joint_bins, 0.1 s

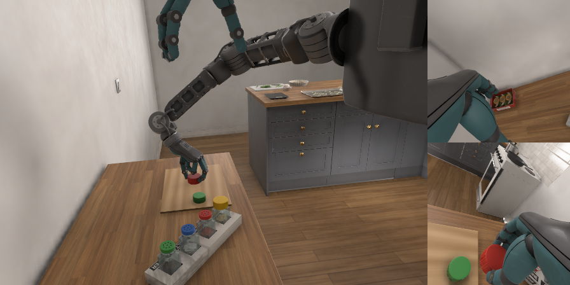R joints 54 80 -87 80 -64 84 40, 328 -522 128, 0 0 -100, -67 75 -1, 38, tips 14 20 124, 24 73 125, 7 72 125, -10 43 55. L joints 111 14 -78 102 77 -101 85, 455 -59 573, 0 0 -100, -100 0 0, 96, tips 15 12 123, 21 -106 124, 4 -106 125, -13 -107 122. Torso joints 570. Base. Camera 639 349 591, -39 -85 -35, -90 43 -6

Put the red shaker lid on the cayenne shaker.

130 124 128 136 114 136 119 63 128 128 128 128 128 128 128 128 128 128 128 128 128 128 128 128 128 128 128 255 128 128 128 128 128 128 128 128 128 128 128 128 128 128 128 128
